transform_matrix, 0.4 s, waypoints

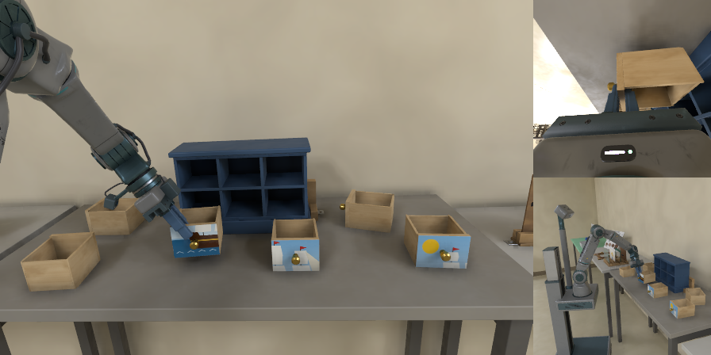R 548 41 93, 22 -48 -85, 91 42 -1, 9. Base. Camera -3 -377 416, 88 36 -30, 36 -93 -5
matrix: -0.358 0.908 0.217 0.548 0.771 0.419 -0.480 0.041 -0.527 -0.005 -0.850 0.093; gripper: 0.009
base: 0.000 0.000 0.000

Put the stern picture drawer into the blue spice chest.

matrix: -0.249 0.956 0.155 0.565 0.810 0.294 -0.507 0.072 -0.530 -0.001 -0.848 0.112; gripper: 0.001
